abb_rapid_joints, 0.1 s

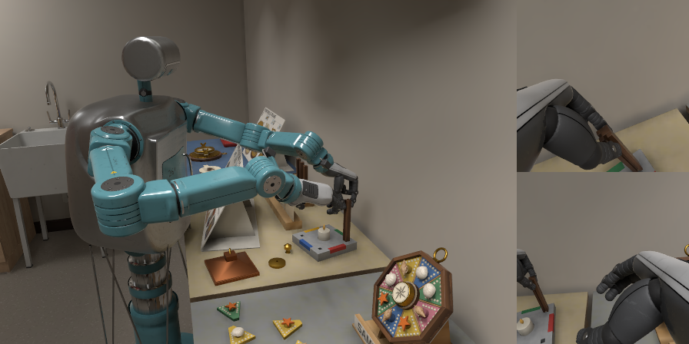R joints 82 65 -74 100 -84 38 -135, 566 -220 252, 0 71 -71, 100 0 0, 52, tips 16 13 124, 21 80 125, 4 80 125. L joints 78 2 -68 60 26 -83 89, 665 27 155, 13 -18 -98, -84 -54 -1, 5, tips 15 -31 125, 16 -57 126, 6 -44 65. Torso joints 305. Base. Camera 566 -1136 648, -14 94 -32, 99 14 -4
T_ROB_R: MoveAbsJ [81.6,64.7,-74.1,99.9,-84.3,38.2,-135.5], vmax, fine, tool0;
T_ROB_R: g_MoveTo 52.2;
T_ROB_R: Set_thumb [15.6,13.0,124.4];
T_ROB_R: Set_index [21.3,79.9,125.3];
T_ROB_R: Set_middle [3.6,80.5,124.9];
T_ROB_L: MoveAbsJ [78.3,1.7,-67.8,59.9,25.8,-83.2,88.7], vmax, fine, tool0;
T_ROB_L: g_MoveTo 4.9;
T_ROB_L: Set_thumb [15.2,-30.7,124.6];
T_ROB_L: Set_index [15.8,-57.3,125.7];
T_ROB_L: Set_middle [6.4,-43.9,65.1];
Set_torso [304.7];
Set_base [0.0,0.0,0.0];

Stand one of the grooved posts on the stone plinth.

T_ROB_R: g_MoveTo 52.4;
T_ROB_R: Set_thumb [15.5,12.4,124.4];
T_ROB_R: Set_index [21.3,80.1,125.3];
T_ROB_L: g_MoveTo 6.8;
T_ROB_L: Set_thumb [15.2,-28.8,124.5];
T_ROB_L: Set_index [15.8,-59.3,125.8];
T_ROB_L: Set_middle [6.3,-43.8,65.7];
